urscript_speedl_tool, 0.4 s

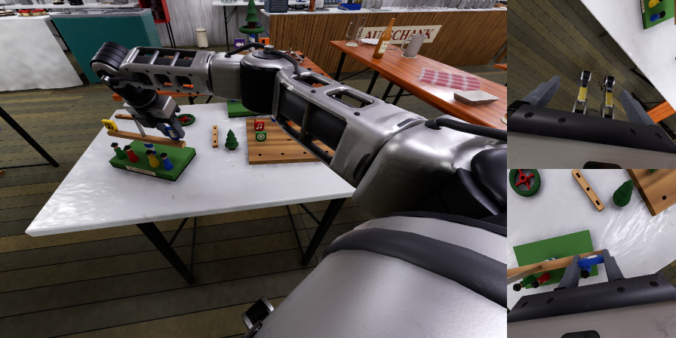R -231 309 457, 14 93 33, 96 -4 -27, 39. L -306 97 120, 0 100 0, 79 0 61, 110. Base. Head -38 45. Camera 451, 0 71 71, 100 0 0

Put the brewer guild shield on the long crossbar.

speedl(in_tool([-0.009, 0.005, 0.026, 0.11, -0.01, 0.04]), a=5) # right
rq_move(188) # right
speedl(in_tool([0.000, 0.000, 0.000, 0.00, 0.00, 0.00]), a=5) # left
rq_move(0) # left
set_base([0.000, 0.000, 0.000])
set_head([0.00, 0.00])
